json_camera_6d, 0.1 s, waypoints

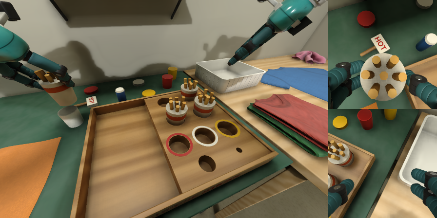R 228 -161 351, -41 43 81, 65 -49 58, 79, tips 0 -49 146, 12 48 147, -12 48 147. L -275 -68 289, 2 34 94, 100 4 -4, 49, tips 0 35 146, 12 -31 146, -12 -31 146. Base. Head -20 40. Camera 271, 0 -76 -64
{"right": {"position": [0.228, -0.161, 0.351], "rotation": [-0.645, -0.760, 0.075, 0.646, -0.491, 0.584], "gripper": 0.079, "thumb": [0.000, -0.049, 0.146], "index": [0.012, 0.048, 0.147], "middle": [-0.012, 0.048, 0.147]}, "left": {"position": [-0.275, -0.068, 0.289], "rotation": [0.050, -0.939, 0.340, 0.998, 0.039, -0.040], "gripper": 0.049, "thumb": [0.000, 0.035, 0.146], "index": [0.012, -0.031, 0.146], "middle": [-0.012, -0.031, 0.146]}, "base": [0.000, 0.000, 0.000], "head": [-0.350, 0.700]}

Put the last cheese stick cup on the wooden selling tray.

{"right": {"position": [0.228, -0.161, 0.351], "rotation": [-0.645, -0.760, 0.073, 0.645, -0.492, 0.585], "gripper": 0.080, "thumb": [0.000, -0.048, 0.146], "index": [0.012, 0.047, 0.147], "middle": [-0.012, 0.047, 0.147]}, "left": {"position": [-0.199, -0.067, 0.291], "rotation": [0.006, -0.939, 0.344, 1.000, 0.006, 0.000], "gripper": 0.034, "thumb": [0.000, 0.028, 0.144], "index": [0.012, -0.026, 0.145], "middle": [-0.012, -0.026, 0.145]}, "base": [0.001, 0.000, 0.000], "head": [-0.343, 0.701]}
